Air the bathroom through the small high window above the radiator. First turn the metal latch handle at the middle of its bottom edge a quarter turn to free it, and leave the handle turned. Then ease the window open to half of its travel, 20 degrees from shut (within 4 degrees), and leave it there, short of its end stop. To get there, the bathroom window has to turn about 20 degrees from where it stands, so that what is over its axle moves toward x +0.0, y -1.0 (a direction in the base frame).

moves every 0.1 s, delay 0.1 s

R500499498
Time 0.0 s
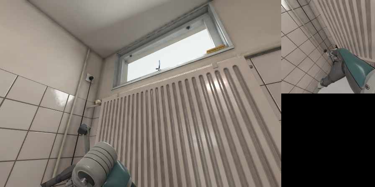C473 R435523357410542513515501599096t515488623i521606624m504606625r487607622l472604602e530560348

R500498498
R501496498e502498500
R501492498e502494500
R501489498e502491500
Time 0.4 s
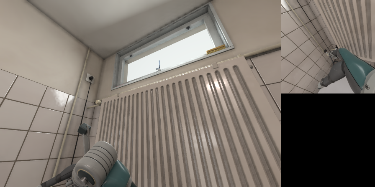C473 R435523357410542513515501599096t515488623i521606624m504606625r487607622l472604602e530559348

R500486498e502487500
R500482499e502484500
R500479498e501482500
R500476498e499481500
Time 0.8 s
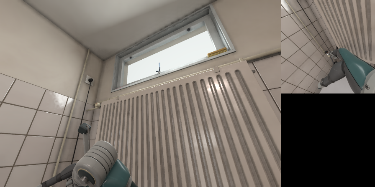C473 R435522357410542513515501599096t515488623i521606624m504606625r487607622l472604602e530559348

R500477498e499481500
R501480498e501483500
R501483498e502485501
R501480498e502482501
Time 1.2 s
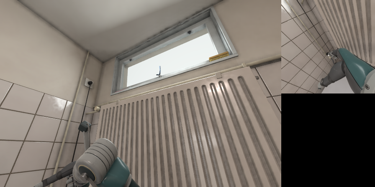C473 R435522357410542513515501599096t515488623i521606624m504606625r487607622l472604602e530559348

R500477498e502479500
R500477498e502480500
R500480498e502482500
R500481498e502483501
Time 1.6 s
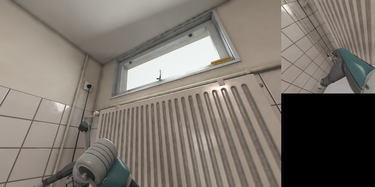C473 R435521357410542513515501599096t515488623i521606624m504606625r487607622l472604602e530560348

R501479498e502482501
R501477498e502480500
R501479498e502481500
R500480498e502482500
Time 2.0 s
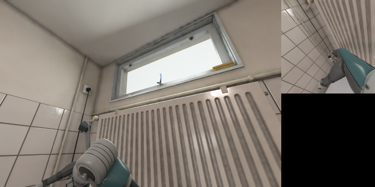C473 R435521357410542513515501599096t515488623i521606624m504606625r487607622l472604602e530560348

R500480498e502482500
R500481498e502483500
R500481498e502484501
R501480498e502482501
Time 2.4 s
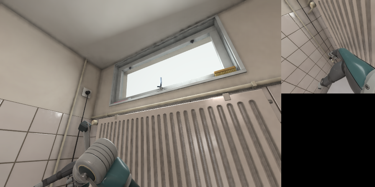C473 R435521357410542513515501599096t515488623i521606624m504606625r487607622l472604602e530559348

R501478498e502480500
R501478498e502481500
R500479498e501482500
R500482498e502483501
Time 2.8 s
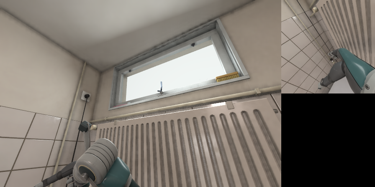C473 R436521357410542513515501599096t515488623i521606624m504606625r487607622l472604602e530560348

R500480498e502482501
R501477498e502479500
R501476497e502479500
R500477497e502480500
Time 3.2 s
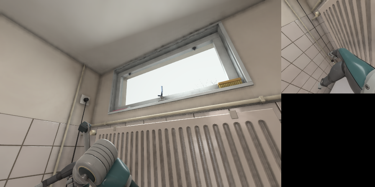C473 R435522357410542513515501599096t515488623i521606624m504606625r487607622l472604602e530560348

R500480498e502482500
R500481498e502484500
R501482498e502485500
R501484498e502486501
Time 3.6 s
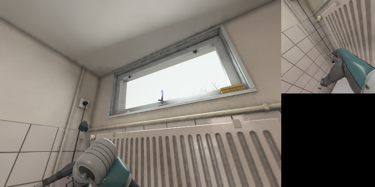C473 R435521357410542513515501599096t515488623i521606624m504606625r487607622l472604602e530558348

R501481498e502483501
R500477497e502480500
R500478497e502481500
R500481498e502483500
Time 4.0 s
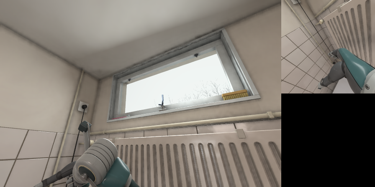C473 R435521357410542513515501599096t515488623i521606624m504606625r487607622l472604602e529558348

R501482498e502484501
R501480498e502482501
R500479498e503480500
R500481498e504482500
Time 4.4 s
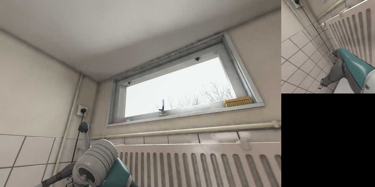C473 R435522357410542513515501599096t515488623i521606624m504606625r487607622l472604602e530559348

R501484497e504485501
R501488497e504489501
R501492498e503493500
R500495498
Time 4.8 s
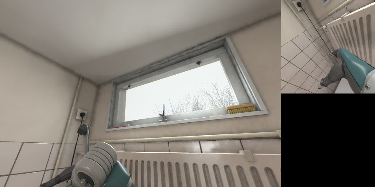C473 R435524357410542513515501599096t515488623i521606624m504606625r487607622l472604602e530560348

R500497498
hold
hold
hold
R500498497500499501500
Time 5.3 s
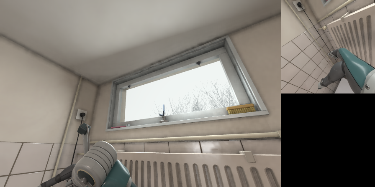C473 R435523357410542513515501599096t515488623i521606624m504606625r487607622l472604602e530559348

R498495497501498502500
R495491497501496504500
R492487496502494506500
R490483495502492508500
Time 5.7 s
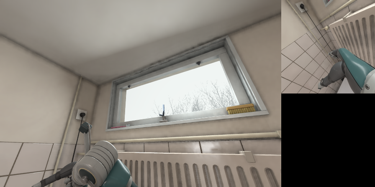C473 R434520357408538510511500599096t515488623i521606624m504606625r487607622l472604602e530560348

R489478494503490510500
R489473493503489512500
R490469493504488514500
R492464493505487516500
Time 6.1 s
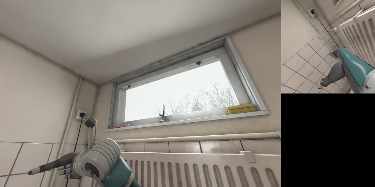C473 R428508354402520495494496600096t515488623i521606624m504606625r487607622l472604602e529561348

R496460493505486518500e504504501
R500456492506486521500e504504501
R506453492507486523500e503506501
R512451493508487524500e502506501
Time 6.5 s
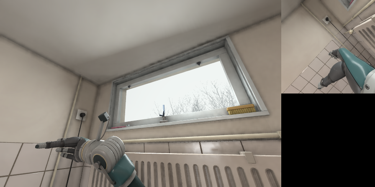C473 R427492351403497477478485596096t515488623i521606624m504606625r487607622l472604602e529562348

R519450495508487526500
R526450496508488528500
R533453498508490529500
R540456500508492529500
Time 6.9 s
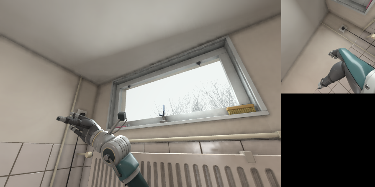C473 R439467349419461456471461587096t515488623i521606624m504606625r487607622l472604602e529565349

R546460502508493529500
R550465503508494530500
R553472505507496530500
R554479506507497529500
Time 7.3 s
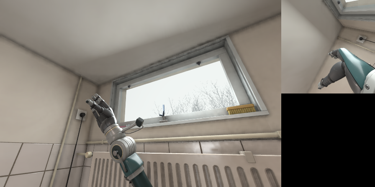C473 R457452351442440445483443580096t515488623i521606624m504606625r487607622l472604602e529566349

R553485506506498527500
R552490506506499526500e503505500
R549495506505500524500e503504500
R546499505504501522500e503504500
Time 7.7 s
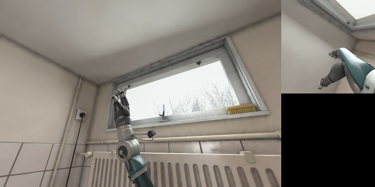C473 R481447355469428438507434575096t515488623i521606624m504606625r487607622l472604602e528568350

R540502504504501520500e499502501
R533504503503501517500e498503501
R526505503502501514500e501503500
R522504501502501511500
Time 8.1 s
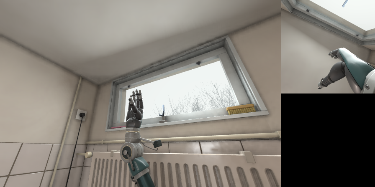C473 R499448358490424435528435571096t515488623i521606624m504606625r487607622l472604602e528570350

R516503500502501508500
R510502498501500505500
hold
R500499497
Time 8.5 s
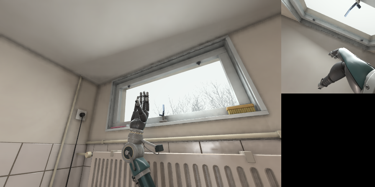C473 R504449359495425434534437570096t515488623i521606624m504606625r487607622l472604602e528570350

hold
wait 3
R501499496
R501499495
R501499495
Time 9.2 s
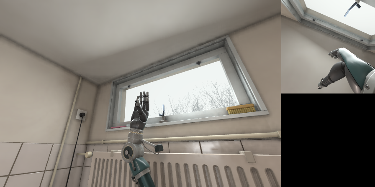C473 R504449359495425434534437570096t515488623i521606624m504606625r487607622l472604602e528570350

hold
hold
R501499497
R506497496500500502500
R519492494501498507500
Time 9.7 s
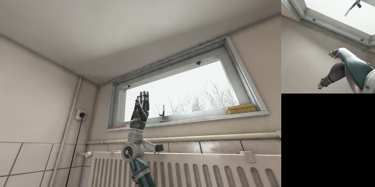C473 R504449359495425434533437570096t515488623i521606624m504606625r487607622l472604602e528570350

R537485490502495515500
R556480488503493523500
R573480487503491530500e482473495
R585485489502488535500e483467492
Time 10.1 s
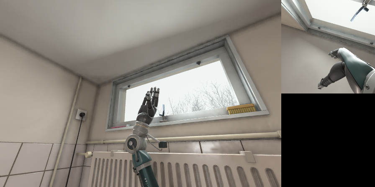C473 R520444356515427433542443571096t515488623i521606624m504606625r487607622l472604602e523565349

R590493492501484539500e482462488
R587503496501481541500
R576511500500479541500
R561515504499478539500
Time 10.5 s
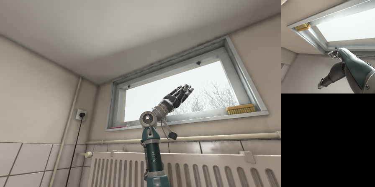C473 R558442355564451440551468580096t515488623i521606624m504606625r487607622l472604602e515549344

R545516506499477535500
R530515506499477530500
R518512504499479525500
R509508502499482519500
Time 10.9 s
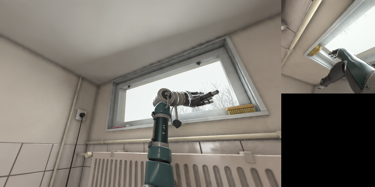C473 R581452360596496471529494595096t515488623i521606624m504606625r487607622l472604602e511526330

R503505500499487513500
R501502499499492507500
hold
hold
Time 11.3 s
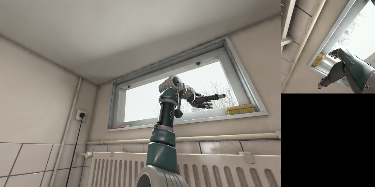C473 R582454362598512487514499599096t515488623i521606624m504606625r487607622l472604602e512521325

hold
hold
hold
hold
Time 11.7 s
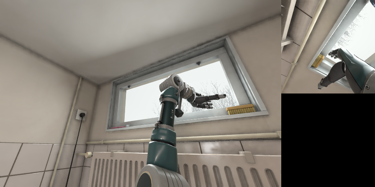C473 R582454362598512487513499599096t515488623i521606624m504606625r487607622l472604602e511521325

R500500496
hold
hold
hold
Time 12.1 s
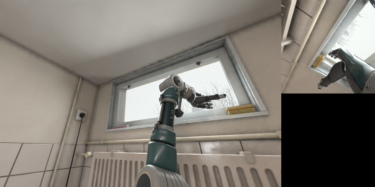C473 R582454362598512487513499599096t515488623i521606624m504606625r487607622l472604602e511521325

R501499497
hold
R501500498t500505501i500495501m500494500r500495500l500496502
R504501500t500511501i500489501m500489500r500489500l500492504
R506502502t500511501i500488501m500488500r500488500l500492504
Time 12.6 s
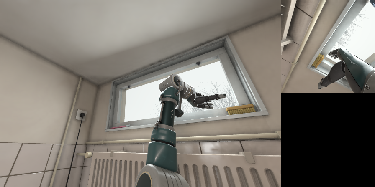C473 R582454362598512487514499599096t515489623i521604625m504605625r488606622l472604603e511521325

R507502503t500513500i500488500m500488500r500488500
R507502503t500512500i500489500m500488500r500488500l501494503
R507502502t500512500i500489500m500488500r500488500l501491503
R507502502t500513500i500489500m500488500r500488500l500486502
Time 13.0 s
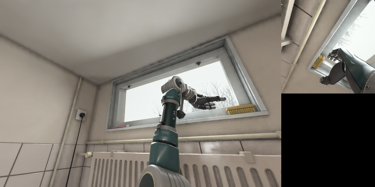C473 R584455364598512487514499599070t515504624i521589626m504590625r488590622l472595607e513521325

R507501502t500503500i500499500m500500499r500495500l500491501
R507501502t500508500i500497500m500499500r500495500l500493500
R506502502t500501500i500496500m500496500r500497500l500499500
R506502502501500501500t500503500i500495500m500495501l500496500
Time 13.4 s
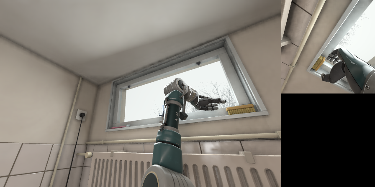C473 R587456366598512487514499599053t515514624i521582626m504583625r488580622l472582609e515521326

R507502503t500501500i500496500m500495500r500498500
R507502502t500505500i500498500m500500499
R507502502t501512498i500494499m500498499
R506502502t500501500i500499500m500499500
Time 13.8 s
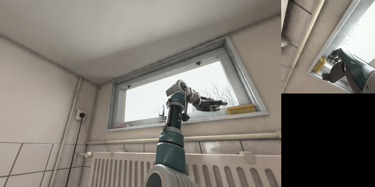C473 R590457368598513487514498599044t515517624i521576626m504577625r488577622l472578609e517521326

R506502502t500497500i500501500
R507501502
R507501502
R507502502500499500500
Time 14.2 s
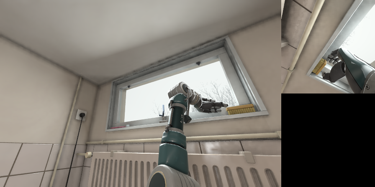C473 R593458371598513487514498599042t515519624i521575625m504576625r488577622l472578609e519521326

R507502502
R507502502
R506502502
R507502500
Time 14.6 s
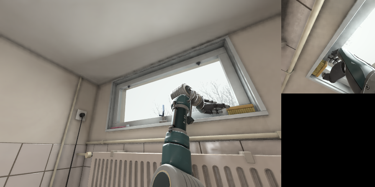C473 R595459373598513488513498599043t515518624i521576625m504576625r488577622l472578609e521522326

R509502497
R511501495
R510501494
R509500493
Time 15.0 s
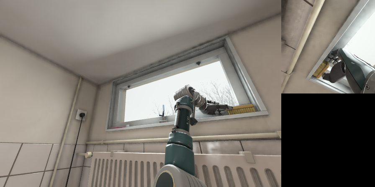C473 R599460373598513488513498599043t515518624i521576625m504576625r488577622l472578609e522522326

R507500494
R505500494
hold
hold
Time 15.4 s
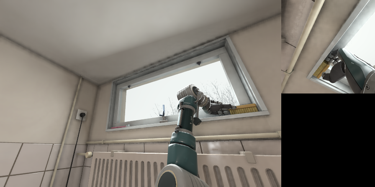C473 R601460372598513488512498599043t515518624i521576625m504577625r488577622l472578609e524522326

Rm500498500
hold
Rm500498501
hold
R503501493m499497501
R502501491
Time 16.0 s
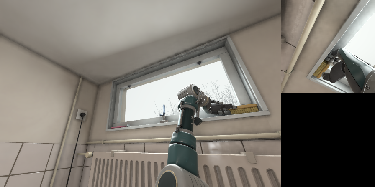C473 R601460371599512488512498599043t515518624i521576625m504577625r488577622l472578609e524522326

R502500490
R501500490
R500500489m500495499
R500500489
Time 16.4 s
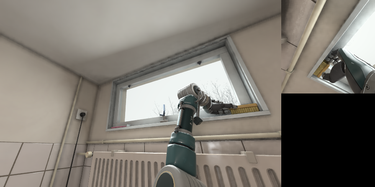C473 R600460370599512488512498599044t515518624i521576625m503578626r488577622l472578609e522522326

R501500490m501494499
hold
R503500495m501495499
R501500497
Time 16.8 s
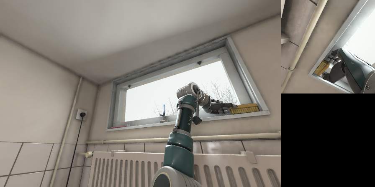C473 R599460368599512489512498599043t515518624i521576625m504576625r488577622l472578609e521523327

R499500499m500496500
R496500502
R496500503
Rm499501500
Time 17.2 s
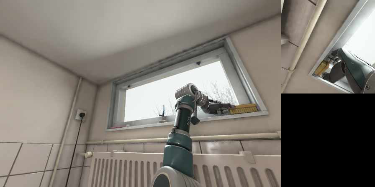C473 R598460370598513488513498599041t515518624i521576625m505572625r488577622l472578609e520523327

R497500499m499503500
Rm500504500
R499500498
R503500499
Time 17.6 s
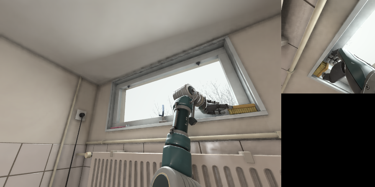C473 R597460371598513488513498599042t515518624i521576625m504574625r488577622l472578609e520523327

R508501501
R511501500
R512501497
R512500495
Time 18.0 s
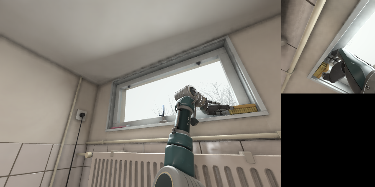C473 R600460372598513487513498599043t515518624i521576625m504576625r488577622l472578609e522522327

R512499493
R511499492
R511500492
R509500494
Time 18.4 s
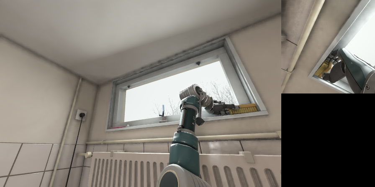C473 R604460370598513487513498599043t515518624i521576625m504576625r488577622l472578609e525522326

R505500496
hold
hold
hold
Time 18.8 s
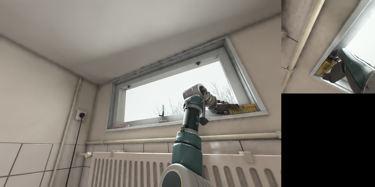C473 R606460369598513488513498599043t515518624i521576625m504576625r488577622l472578609e525521326

hold
hold
R499500498
R499500499
hold
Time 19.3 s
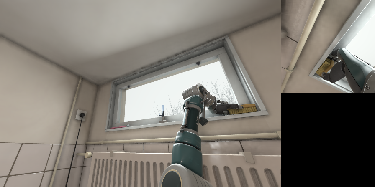C473 R606460370598513488513498599043t515518624i521576625m504576625r488577622l472578609e525522326

hold
hold
Rt500505500i500494500m500495500r500494500l500494500
Rt500511500i500489500m500490500r500489500l500489500
Rt500512500i500488500m500489500r500488500l500488500
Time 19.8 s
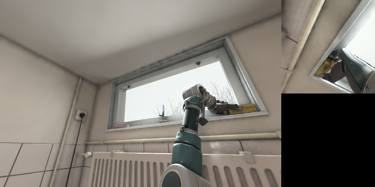C473 R606460370598513488513498599038t515520624i521573626m504573625r488574622l472575609e525521326

Rt500511500m500489500l500490500
Rt500500499i500498500m500501500r500495500l500495500
Rt501507498i500496498m500500499
Rt501514495i500493497m500499498
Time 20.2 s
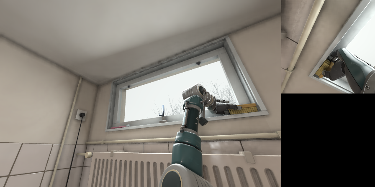C473 R606460370598513488513498599027t515524625i521566626m504567626r488563622l472564609e525521326

Rt501518495i500491497m500496498
hold
Ri499490498m500495499r500499500
Rt502515496
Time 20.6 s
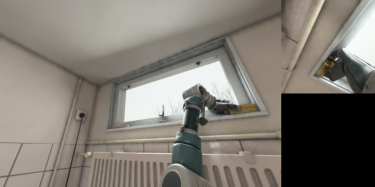C473 R606460370598513488513498599025t515527624i522566625m504568625r488562622l472564609e525521326

hold
hold
R495496496
R489493494
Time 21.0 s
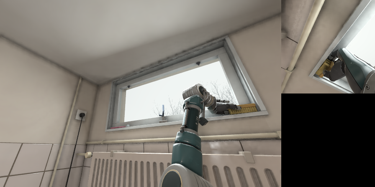C473 R606460370598513488513498599025t515527624i521566626m504567625r488561622l472564609e525521326

R479494489
R471498486500501500500
R464504491500503500500
R461509498499505501500
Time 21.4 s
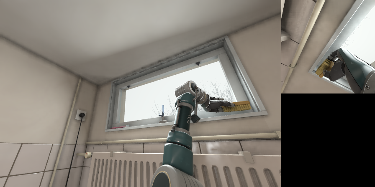C473 R596459366598513487514498599025t515527624i521566626m504567625r488561622l472564609e520522327

R459515506498507501500
R458518510498509501500
R458519511498510501500
R458518511498509501500
